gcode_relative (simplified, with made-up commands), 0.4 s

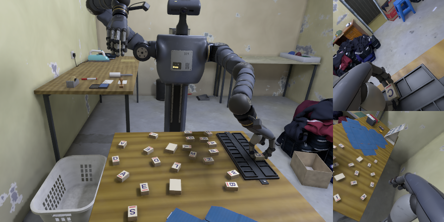R 479 -274 367, 0 0 -100, 100 0 0, 96, tips 15 -12 123, 21 106 124, 4 106 125, -13 107 122, -28 104 102. L 690 249 31, 0 0 -100, 5 -100 0, 31, tips 15 -22 124, 23 -69 125, 6 -69 125, -10 -41 58, -22 -41 52. Base. Camera 1342 -136 465, -93 4 -38, 4 100 3

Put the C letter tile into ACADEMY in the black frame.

T2 G91 G1 X0.5 Y0.2 Z-5.9 A0.0 B0.0 C0.0 S16.6
